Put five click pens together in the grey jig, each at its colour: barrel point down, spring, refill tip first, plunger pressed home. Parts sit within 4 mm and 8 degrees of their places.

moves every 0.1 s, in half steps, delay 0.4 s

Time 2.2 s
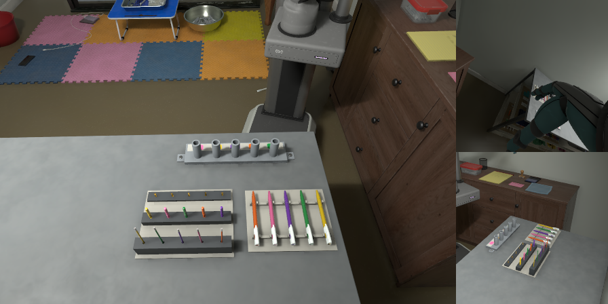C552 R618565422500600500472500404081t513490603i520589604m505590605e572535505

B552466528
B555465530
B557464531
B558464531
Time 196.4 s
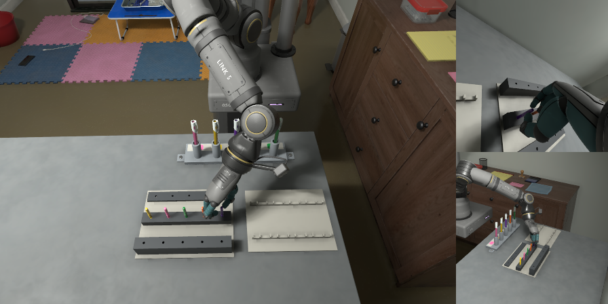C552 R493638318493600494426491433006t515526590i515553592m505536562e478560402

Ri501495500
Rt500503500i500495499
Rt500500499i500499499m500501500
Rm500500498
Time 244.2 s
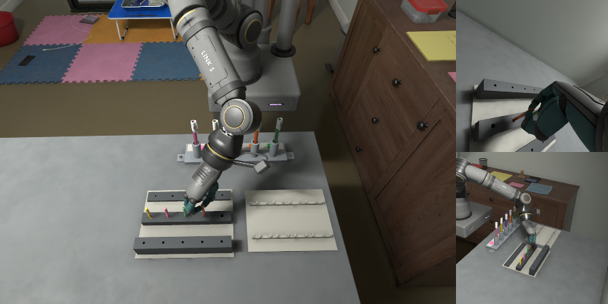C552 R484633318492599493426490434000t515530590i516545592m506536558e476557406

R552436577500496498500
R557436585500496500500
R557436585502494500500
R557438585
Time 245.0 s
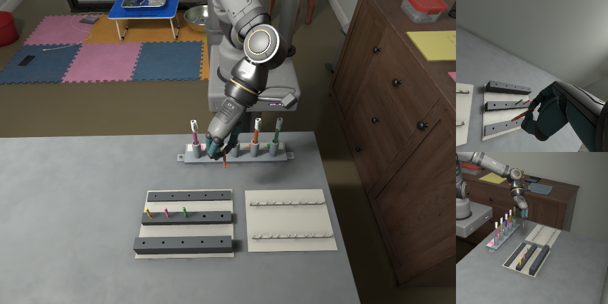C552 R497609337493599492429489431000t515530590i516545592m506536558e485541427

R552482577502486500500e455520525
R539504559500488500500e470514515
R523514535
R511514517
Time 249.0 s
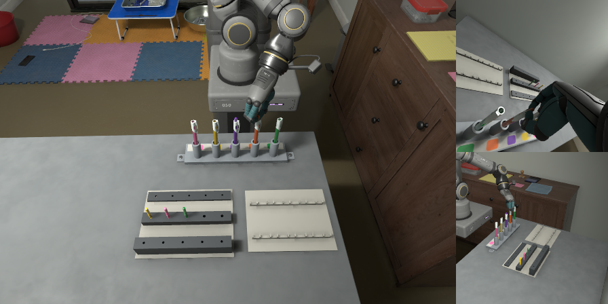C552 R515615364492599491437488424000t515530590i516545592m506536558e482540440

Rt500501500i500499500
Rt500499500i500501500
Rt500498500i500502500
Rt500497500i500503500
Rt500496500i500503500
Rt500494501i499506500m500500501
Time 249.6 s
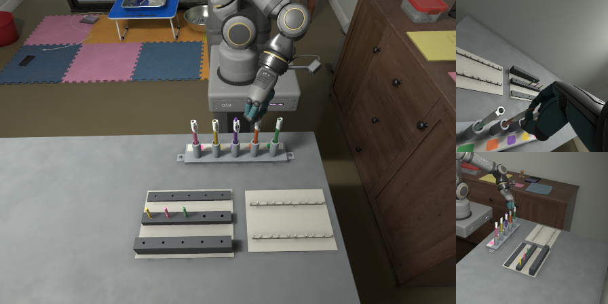C552 R515615364492599491437488424000t515530590i516545592m506536558e482540440

Rt500494501m500500502
Rm500500503
Rt500501500
Rm499500502
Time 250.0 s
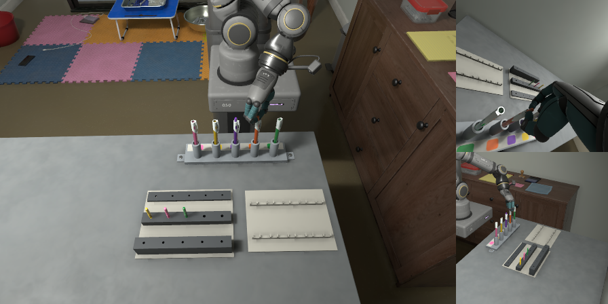C552 R515615364492599491437488424001t515529589i516548592m506536558e482540440

hold
R500498498
R499492496502500498500
R501488496503498495500
R499488496
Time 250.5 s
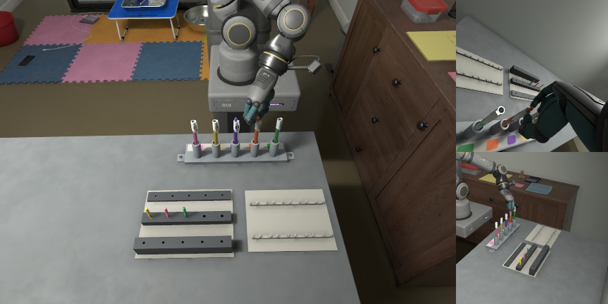C552 R515616364492599491437488424007t515525590i515553592m505536562e482540440

R500492498
R500494498
hold
hold
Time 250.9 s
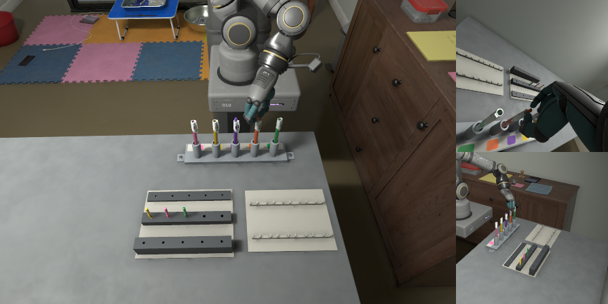C552 R515614364494599492437490423007t515526590i515553592m505536562e481540440

hold
R500502498
R500506498
R502504498
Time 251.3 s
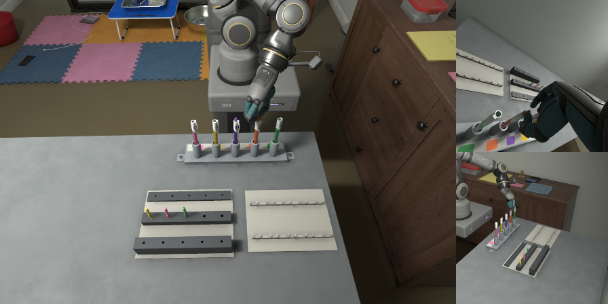C552 R515613363494600492437490423007t515526590i515553592m505536562e480541440

R500500498
R500496498
R498494498
hold
hold
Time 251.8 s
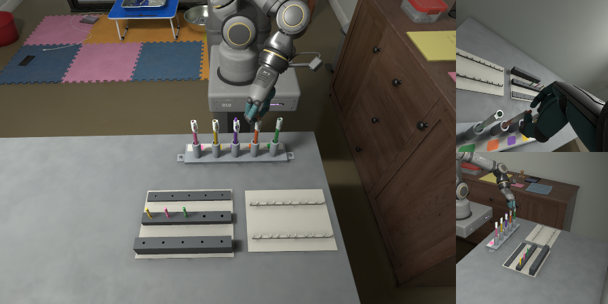C552 R515614363494600492437490423007t515526590i515553592m505536562e481540440

hold
Rt500502500i500497500
Rt500504500i501495500
hold
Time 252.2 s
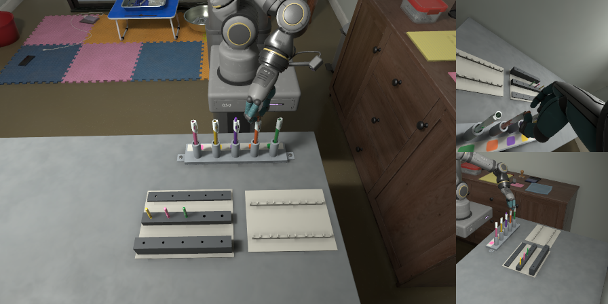C552 R515613363494600492437490423006t515526590i515553592m505536562e481540440

Ri501495500
Rt500502500i501495500
Rt500502500i500495500
Rt500503500i500495499
Rt500504500
Rt500500499i500499499
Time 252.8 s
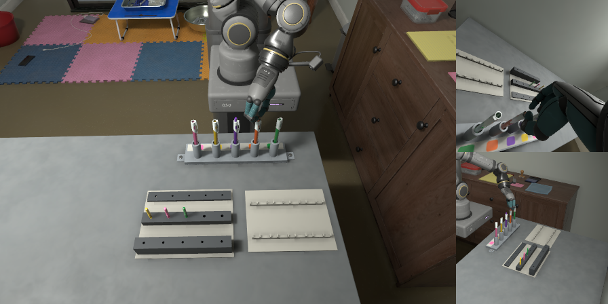C552 R515613363494600492437490423000t515529590i516548592m505536562e481540440

Rt500502498i501496498m500500499
Rm500500497
Rt501503499
Rm500500497
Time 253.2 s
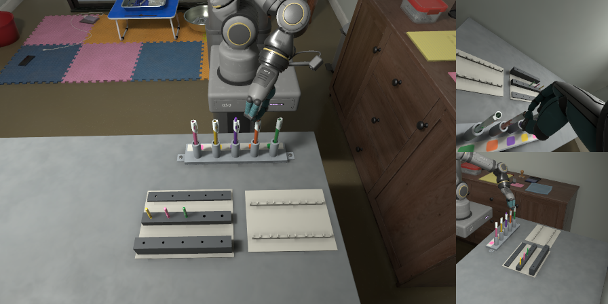C552 R515613363494600492437490423000t515531591i516545592m505536562e481540440

Rm500500497
hold
Rt500503499
Rt500501499i500499499m500500501
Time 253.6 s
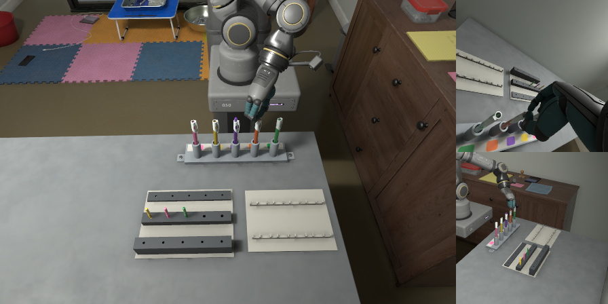C552 R515613363494600492437490423000t515530590i516544592m505536559e481540440

Rt500499500i500501500
hold
Rt500498500i500502500
Rt500495500i499506500m500500501
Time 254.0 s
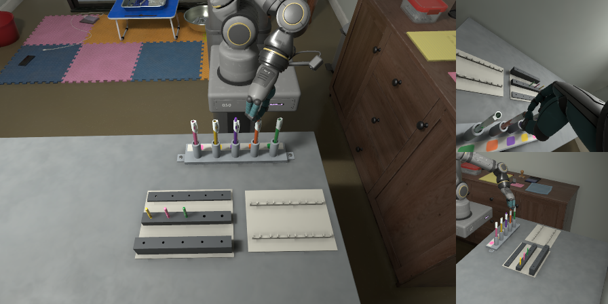C552 R515613363494600492437490423000t515530591i516544592m505536557e481540440

Rt500494500i499509500m500500502
Rt500497500i499507500
Rm500500502
Rt500501500m500500503
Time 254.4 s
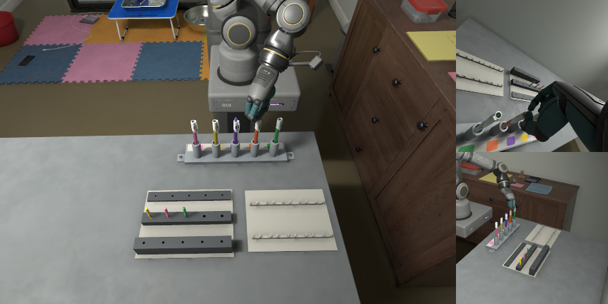C552 R515613363494600492437490423000t515529590i516545592m505536558e481540440

hold
hold
hold
R500502500
R500506500
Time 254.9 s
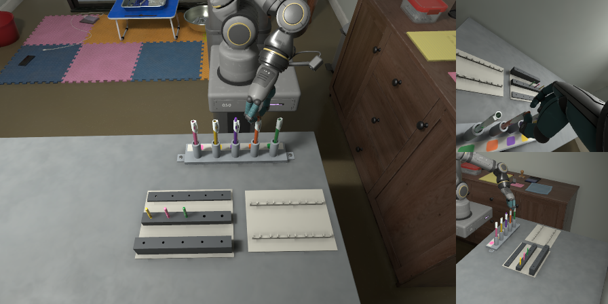C552 R515613363494600492437490423007t515525590i515553592m505536562e481540440

hold
R500500498
Re493502495
R500494498
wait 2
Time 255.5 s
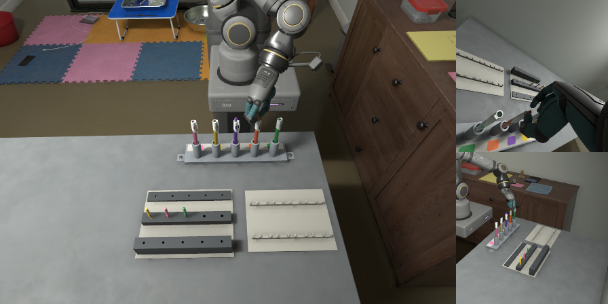C552 R515614363494600492437490423006t515526590i515553592m505536562e481540440

hold
R498504500
R498506500
hold
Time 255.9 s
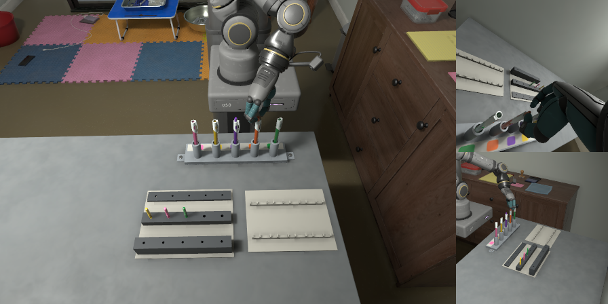C552 R515613363494600492437490423006t515526590i515553592m505536562e480541440

R498500498
R500496498
R500494498
hold
hold
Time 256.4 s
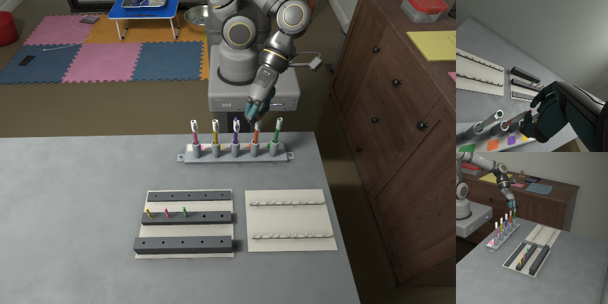C552 R515614363494600492437490423006t515526590i515553592m505536562e480540440

hold
Rt500502500i500497500
Rt500504500i500495500
Rt500504500i500495500
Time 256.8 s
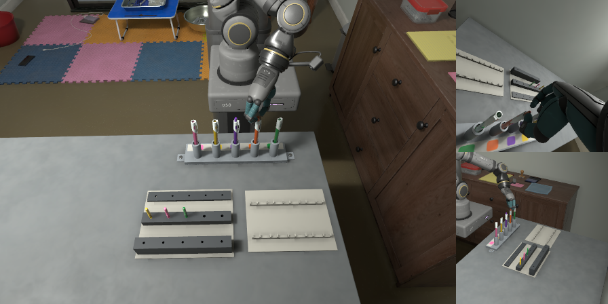C552 R515613363494600492437490423006t515526590i515553592m505536562e480541440

Rt500503500i501494499
Rt500503500i501494499
hold
Rt500503500i500496500
Rt500499500i499500500
Rt500501499i500498499m500500499
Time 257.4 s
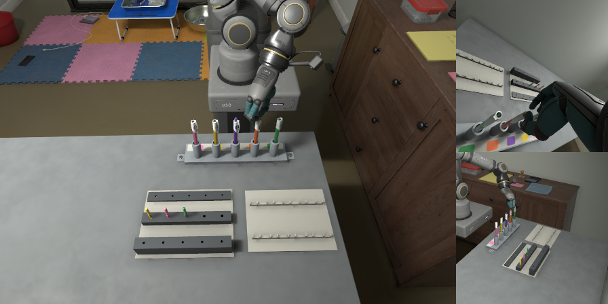C552 R515613363494600492437490423000t515529590i515548592m505536562e480541440

Rt501502498i501497498m500500497
Rt501503498i501496498
Rm500500497
Rm500500497
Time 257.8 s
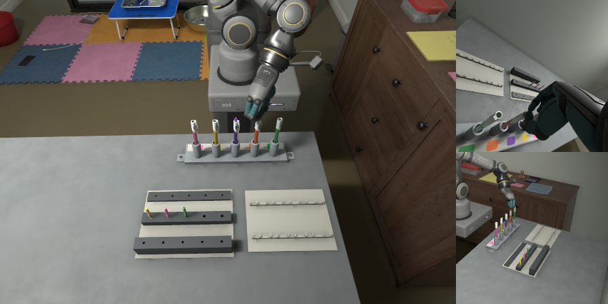C552 R515613363494600492437490423000t514530591i516545592m505536562e480541440

Ri500497499
Rm500500498
hold
hold
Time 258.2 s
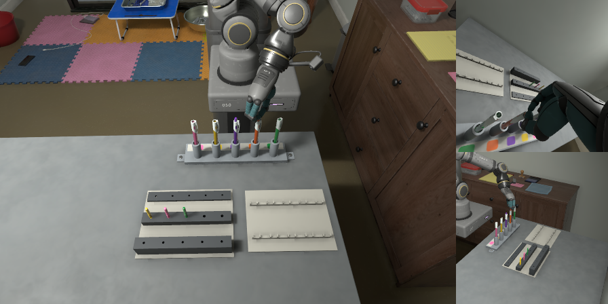C552 R515613363494600492437490423000t515530590i516544592m505536559e480541440

R498502498t500505498i501496498m500501499
R498506498t501510495i502492495
R498508500t502515492i503487491m500501499
R500510500t502516491i503486490m500500498
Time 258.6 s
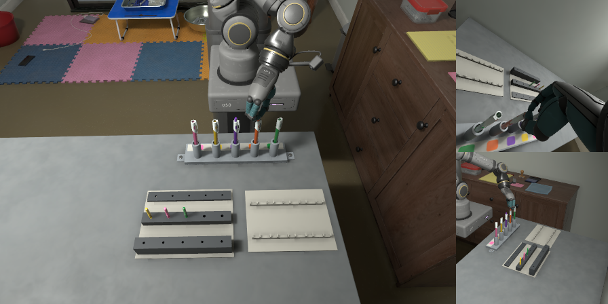C552 R515613363494600492437490423000t515530590i516544592m505536557e480541440

R500508500m500500498
R500508498m500500498
Rt502516490m500501498
R498508498
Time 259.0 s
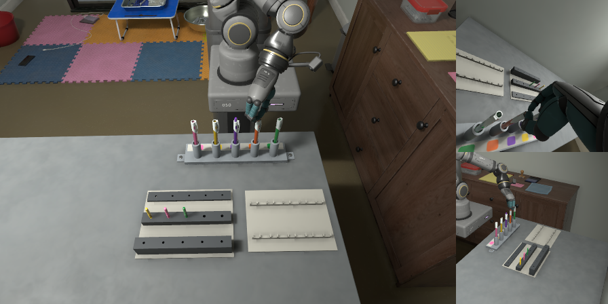C552 R515614363494600492437490423000t515530591i516544592m505537556e480540440

hold
R500508498
R500508498
hold
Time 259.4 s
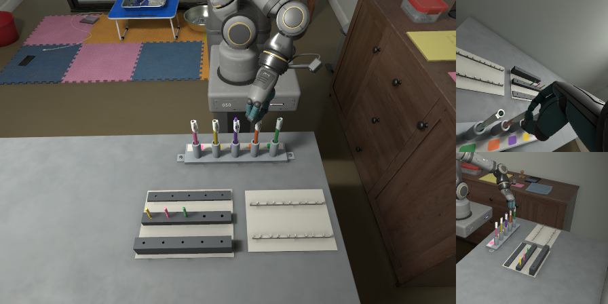C552 R515615363494600492437490423000t515530591i516544592m505537554e481540440

hold
R500504500
R500500500
hold
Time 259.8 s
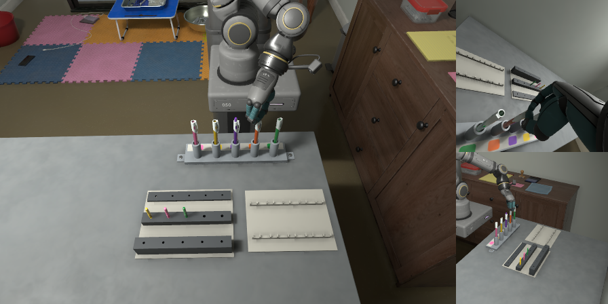C552 R515615363494600492437490423000t515531590i516543592m505538553e481540440

R500496498t502514492i503487491
hold
hold
Rt502515492i503487490
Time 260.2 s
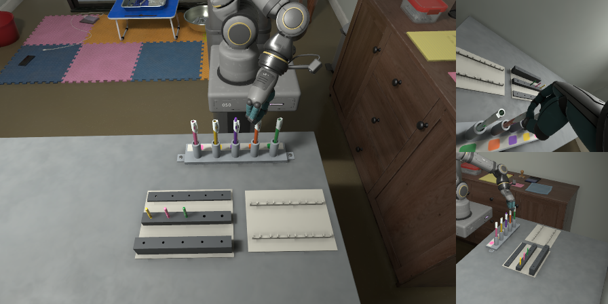C552 R515615363494600492437490423000t515533589i516542591m505538553e481540440

hold
hold
R498496498
R498494498
R498492500t502513492i503488491m500500499
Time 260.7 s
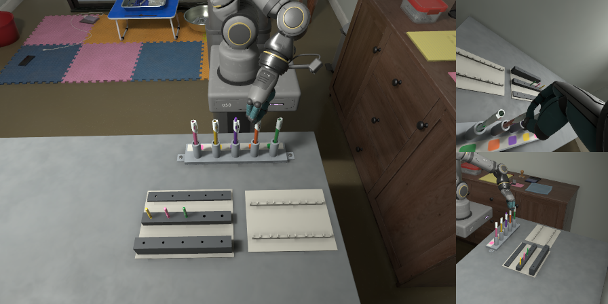C552 R515615363494600492437490423000t514534590i516542592m505538553e481540440

R500492500t502509495i502492494m500501498
R500492500t501503498i501496497
R500492498t501501499i501499498m501500500
R498490498m500499503
R498490498t500501499i500499499m500498504
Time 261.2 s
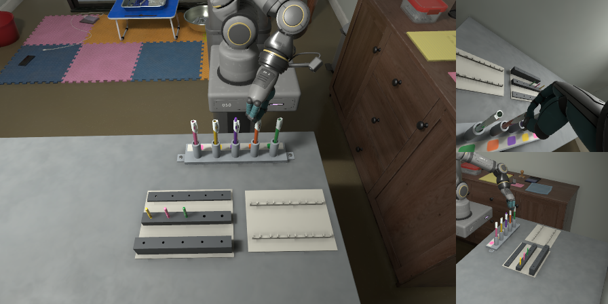C552 R515614363494600492437490423000t514534590i516542592m505538552e481540440

Rm500499504
Rm500499503
hold
hold
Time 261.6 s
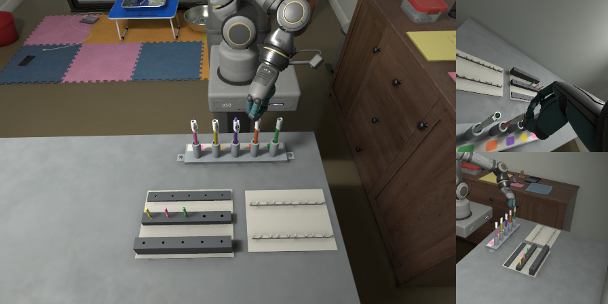C552 R515612363494600492437490423000t515533590i517542591m506538553e480540440

R495486493500502500500i500499499m500500501
R485476482500504500500t500497500i499504500m500499502e493504497
R464480459500508500500t500493501i499509501m500500504e503500493
R442492438500512500500t500492501i499510501e520492487
R428506422500514500500m500501503e539484480
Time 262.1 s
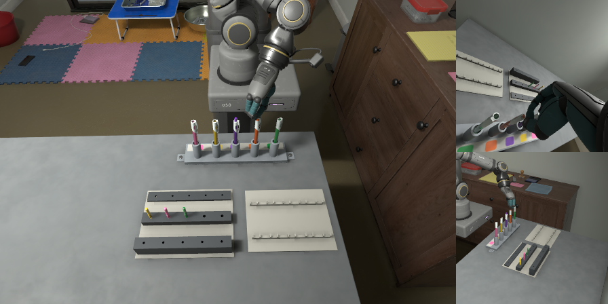C552 R515612363494600492437490423000t515533590i516543591m506537556e480541440

R423516416500514500500t500497500m500500503e552482472
R423526416500512500500e557486461
R423530416498508500500e535498448
R423534416496506501500e493516436
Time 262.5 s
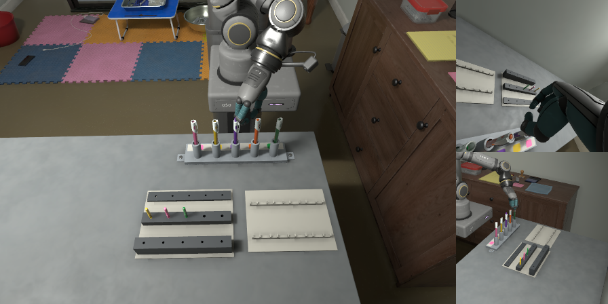C552 R508609355494600493433491426004t514527590i515551592m506537560e480540439

R423538416t500501500
R423544418498504500500
R426548422
R433554429500502500500
